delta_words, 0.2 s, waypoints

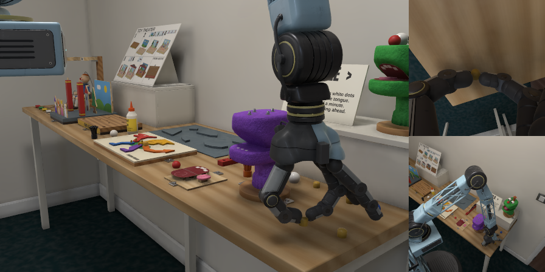R 173 287 603, 5 100 2, 98 -5 21, 8, tips 0 -18 158, 30 120 161, 0 13 160, -30 117 163. Camera 313, 0 22 97, 100 1 0

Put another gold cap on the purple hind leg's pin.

R up 44 tipaway 0 close 2t500501499i500500501m500499499r500499501
